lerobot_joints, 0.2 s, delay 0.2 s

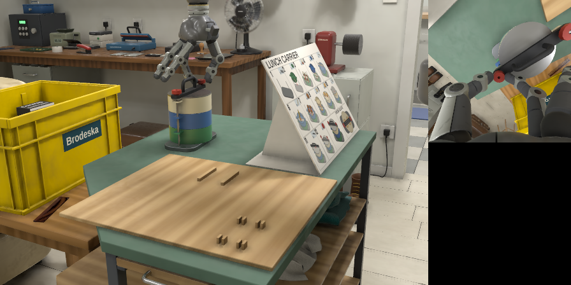R joints 19 64 21 46 -45 87 -86, 792 -149 182, 0 0 -100, 55 83 0, 22, tips 0 -25 176, 30 124 157, 0 20 178, -30 124 157. Torso joints 758. Base. Camera 59 1044 415, 48 -83 -30, -87 -50 -2
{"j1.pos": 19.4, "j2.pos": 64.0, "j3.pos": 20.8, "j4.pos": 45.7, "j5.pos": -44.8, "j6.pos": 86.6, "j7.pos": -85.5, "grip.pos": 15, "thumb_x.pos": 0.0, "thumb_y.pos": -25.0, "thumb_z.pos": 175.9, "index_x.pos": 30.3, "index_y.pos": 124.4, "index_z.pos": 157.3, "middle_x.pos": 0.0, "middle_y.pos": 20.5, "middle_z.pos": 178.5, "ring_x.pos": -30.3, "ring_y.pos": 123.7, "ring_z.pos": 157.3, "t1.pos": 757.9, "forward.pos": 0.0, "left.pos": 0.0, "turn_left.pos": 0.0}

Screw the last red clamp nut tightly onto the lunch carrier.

{"j1.pos": 17.5, "j2.pos": 63.5, "j3.pos": 15.3, "j4.pos": 45.7, "j5.pos": -39.3, "j6.pos": 85.8, "j7.pos": -51.6, "grip.pos": 4, "thumb_x.pos": 0.0, "thumb_y.pos": -18.4, "thumb_z.pos": 173.9, "index_x.pos": 30.3, "index_y.pos": 112.8, "index_z.pos": 166.2, "middle_x.pos": 0.0, "middle_y.pos": 9.5, "middle_z.pos": 174.4, "ring_x.pos": -30.3, "ring_y.pos": 112.7, "ring_z.pos": 165.8, "t1.pos": 757.8, "forward.pos": 0.0, "left.pos": 0.0, "turn_left.pos": 0.0}
